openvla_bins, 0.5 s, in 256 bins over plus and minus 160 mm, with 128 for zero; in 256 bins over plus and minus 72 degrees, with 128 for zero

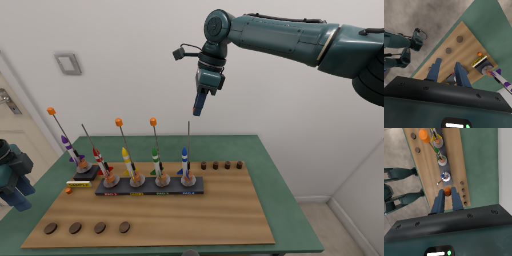R 15 -55 460, -24 80 55, -1 -57 82, 17. L -397 166 369, -3 83 55, -51 -49 70, 34. Base. Head 0 35. Camera 577, 0 -82 -57

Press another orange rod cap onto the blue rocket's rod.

114 139 117 128 128 128 0 128 128 128 128 128 128 79 128 128 128 128 128
